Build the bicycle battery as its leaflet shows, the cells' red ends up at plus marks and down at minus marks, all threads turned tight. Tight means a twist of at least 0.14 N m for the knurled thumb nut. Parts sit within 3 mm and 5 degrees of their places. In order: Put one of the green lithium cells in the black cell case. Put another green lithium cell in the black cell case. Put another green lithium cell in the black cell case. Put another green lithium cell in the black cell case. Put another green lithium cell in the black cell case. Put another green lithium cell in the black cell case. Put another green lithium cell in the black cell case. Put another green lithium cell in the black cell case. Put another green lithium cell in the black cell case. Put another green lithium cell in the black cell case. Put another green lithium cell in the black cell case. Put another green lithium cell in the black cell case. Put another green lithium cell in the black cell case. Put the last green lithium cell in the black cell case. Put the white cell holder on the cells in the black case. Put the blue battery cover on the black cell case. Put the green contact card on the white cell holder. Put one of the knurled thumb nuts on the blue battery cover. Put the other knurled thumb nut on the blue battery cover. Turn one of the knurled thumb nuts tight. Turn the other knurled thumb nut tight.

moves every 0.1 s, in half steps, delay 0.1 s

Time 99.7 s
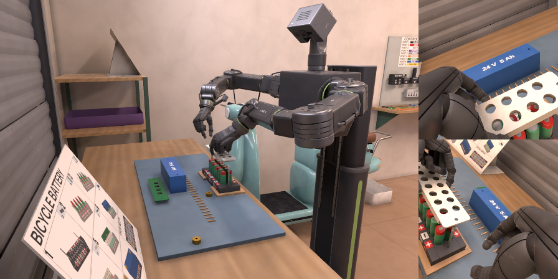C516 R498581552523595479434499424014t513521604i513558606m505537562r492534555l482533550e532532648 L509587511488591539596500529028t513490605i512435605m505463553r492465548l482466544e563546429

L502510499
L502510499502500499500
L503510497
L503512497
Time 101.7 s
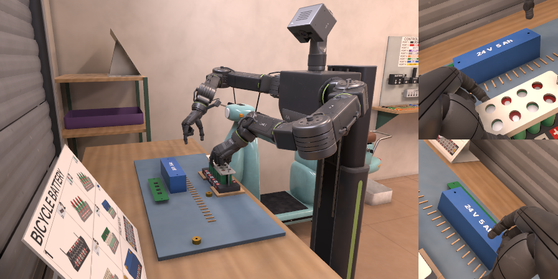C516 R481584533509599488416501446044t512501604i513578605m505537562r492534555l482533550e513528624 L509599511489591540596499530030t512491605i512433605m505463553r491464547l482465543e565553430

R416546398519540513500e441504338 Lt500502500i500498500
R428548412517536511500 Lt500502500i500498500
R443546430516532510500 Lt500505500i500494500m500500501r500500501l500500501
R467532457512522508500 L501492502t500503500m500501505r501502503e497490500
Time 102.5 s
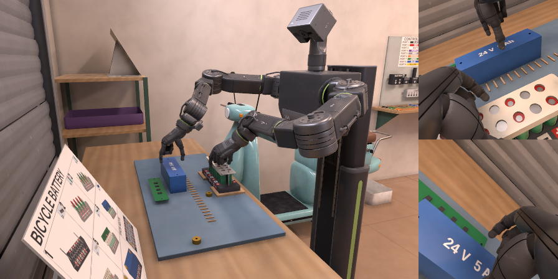C516 R465595515500600500405500470045t513500604i513578605m505537562r492534555l482533550e505530593 L510595508490592538596499528037t512495605i512426605m505464560r492466551l482467547e566549427

L534444401482520497500
L540452377481522496500m500500501r500500502
L542458370479522497500r500500502l500500501e623450441
L544462369479522497500e629458448
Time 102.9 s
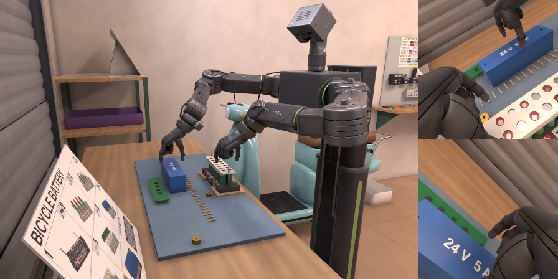C516 R465595515500600500405500470045t513500604i513578605m505537562r492534555l482533550e505530593 L516586488496596529599499516038t512495605i512426605m505463562r492466554l482467549e584540417

L543468377479522497500r500500502e621470463
L530478415485516497500r500500501e585486480
L516488457e540494492
Le509498498
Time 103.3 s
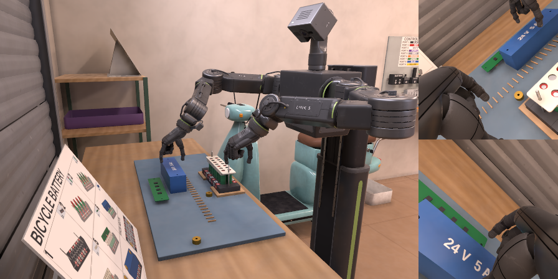C516 R465594515500600501405500470045t513500604i513578605m505537562r492534555l482533550e505530593 L522582471499598520600500506038t512495605i512426605m505464562r492466555l482467550e600536412

hold
hold
hold
hold
hold
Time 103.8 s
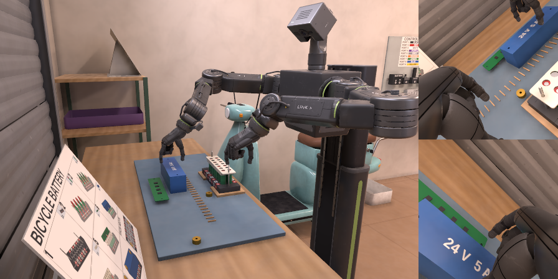C516 R465595515500600501405500470045t513500604i513578605m505537562r492534555l482533550e505530593 L522582471500598519600499506038t512495605i512426605m505464562r492466555l482467550e601536412

R500498503
hold
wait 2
R503516503
R503532503
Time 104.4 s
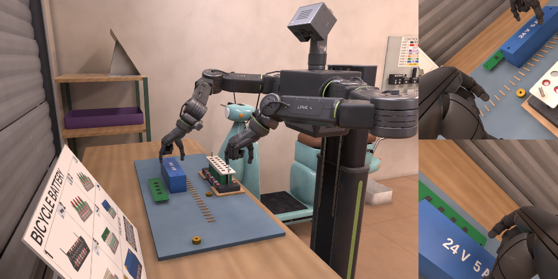C516 R465595515500600500405500470045t513500604i513578605m505537562r492534555l482533550e505530593 L522582471500598519600499506038t512495605i512426605m505464562r492466555l482467550e600536412

R503544503
R503542503497500500500t500503500i500496500
R501528504493500498500t500505500i500494500
R501512504489500496500t500505500i500494500
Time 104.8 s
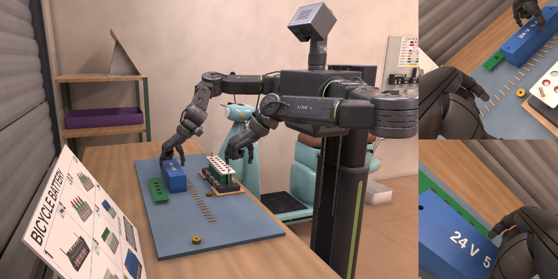C516 R465602515500600500405500470042t513502604i513576605m505537562r492534555l482533550e504535593 L522582471500598519600499506038t512495605i512426605m505464562r492466555l482467550e600536412

R500500503490500498500t500504500i500494500 L501498504
Rt500504500i500498500
R501500502500500500500t500500501i500498500
Rt500507500i500491500m500500499r500500499
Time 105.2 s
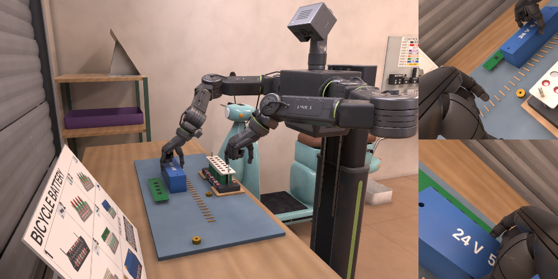C516 R465603515501600495405500470037t512505604i513572605m505537562r492534555l482533550e504535595 L522582472500598519600499506038t512495605i512426605m505464562r492466555l482467550e600536412

R503500500504500502500t501514499i501484499m500500497r500500497l501500498
Rt501519498i502481498
Ri502481498m500500497
R503498503503500500500t501519498i502480497m500500497r500500498l500500498
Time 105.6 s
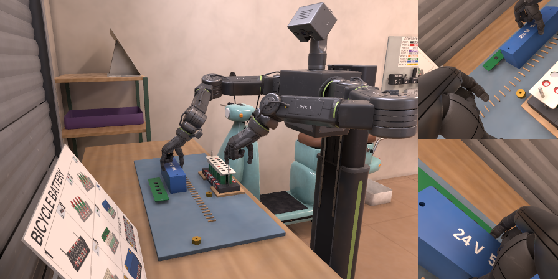C516 R465603515501600497405500470035t512507605i513571605m505537560r492534553l482533548e504535594 L522582472500598519600499506038t512495605i512426605m505464562r492466555l482467550e600536412

Rr500500498
R501498502504500502500m500500497r500500498l500500498 L498498501t500499500i500502500
L475496511503496500500t500498500i500503500
R503494503m500500498r500500498l501501498 L447496521507492502500t501492500i501509500m500500499r500500499l501500499
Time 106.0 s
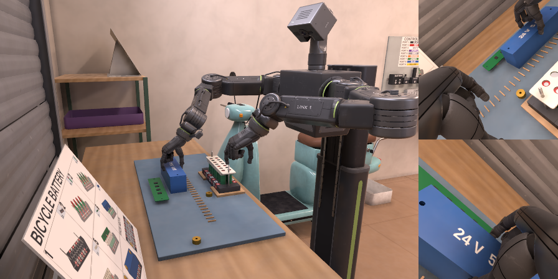C516 R465603515500600499405500470035t512507605i513570605m505537556r492534551l482533546e504535593 L521582471500598519600499506037t512495605i512427605m505464562r492466555l482467550e599536412

R499472514503500500500m500500498 L412508532510490502500t500501500i501500500m500500501r500500501l501500500
R496444532 L390522540510488502500t500501500i500498500m500500501r500500501e394510532
R493422569m500501498r500501498l500501499 L378536545510488502500e384514543
R491414604e521454600 L375540548511486504500
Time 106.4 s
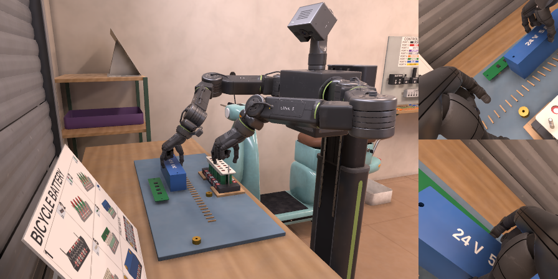C516 R464597518500600500405500470035t512506605i513570605m505537554r492534549l483534544e505531598 L506584477498597525599499512034t513493605i513429605m505464563r492466556l482467550e582537417

R488414631e534454621 L377544546511486504500
R484416642e544458623 L377546546510488505500
R484428645e551474619 L378552545510488505500
R484436642r499501499l500500499e556484610 L377554544511488507500
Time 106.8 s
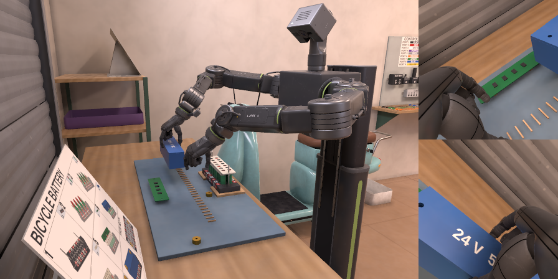C516 R461583540499600500405499470035t512506605i513570605m505538553r492535548l482535543e512524620 L484592485496595531598498518035t513494605i513428605m505464563r492466556l482467550e564541428

R486454627 L379556542511486507500
R490470603 L385558540511486507500
R495486565 L401556534510488505500
L421552527508490506500
